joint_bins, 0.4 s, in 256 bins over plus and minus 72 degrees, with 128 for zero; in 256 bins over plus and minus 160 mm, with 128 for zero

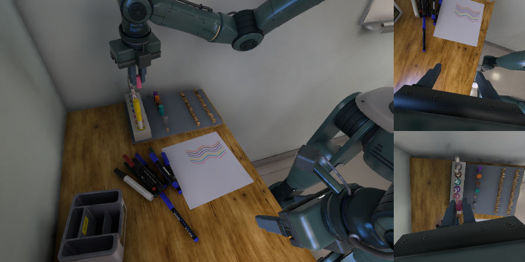R joints 32 34 -7 81 19 -108 75, 499 -461 174, 4 -26 -96, -98 -19 1, 15. L joints 60 34 -89 108 71 -54 -19, 373 -1 130, 0 -50 -87, -100 2 -1, 80. Torso joints 465. Base. Camera 603 86 501, -34 -63 -70, -89 45 4

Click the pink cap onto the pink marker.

133 126 126 120 126 131 127 0 128 128 128 128 128 128 128 185 128 128 128 128
